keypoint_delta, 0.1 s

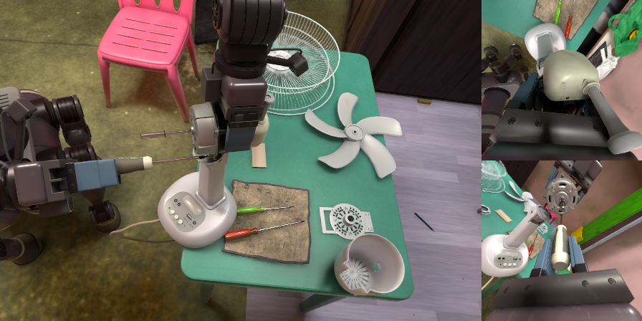R -150 418 217, 97 5 24, 16 -85 -49, 25. L 24 394 298, -4 97 -24, 25 -22 -94, 74. Camera 1447, 9 86 51, 99 -10 0

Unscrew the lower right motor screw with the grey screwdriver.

R504497501506479479493516524 L498498498489501508496497491
